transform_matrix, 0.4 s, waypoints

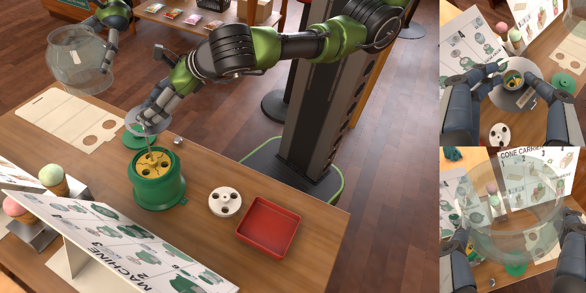R 672 -252 1107, 82 4 -57, 5 -100 0, 126, tips 0 -77 144, 12 77 145, -12 74 146. L 657 -28 1068, 72 -32 -62, -54 -82 -19, 34, tips 0 25 146, 12 -30 147, -12 -23 149. Base. Camera 873 438 1502, -45 -49 -75, -74 67 0
right matrix: 0.574 0.053 0.817 0.672 0.030 -0.999 0.043 -0.252 0.818 0.000 -0.575 1.107; gripper: 0.126; thumb: 0.000 -0.077 0.144; index: 0.012 0.077 0.145; middle: -0.012 0.074 0.146
left matrix: 0.449 -0.535 0.716 0.657 -0.468 -0.823 -0.322 -0.028 0.762 -0.190 -0.619 1.068; gripper: 0.034; thumb: 0.000 0.025 0.146; index: 0.012 -0.030 0.147; middle: -0.012 -0.023 0.149
base: 0.000 0.000 0.000

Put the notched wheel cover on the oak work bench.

right matrix: 0.572 0.053 0.818 0.670 0.031 -0.999 0.043 -0.252 0.820 0.000 -0.573 1.108; gripper: 0.121; thumb: 0.000 -0.032 0.152; index: 0.012 0.033 0.153; middle: -0.012 0.035 0.153
left matrix: 0.467 -0.503 0.727 0.565 -0.462 -0.840 -0.284 -0.001 0.754 -0.203 -0.625 1.036; gripper: 0.019; thumb: 0.000 0.018 0.144; middle: -0.012 -0.013 0.147
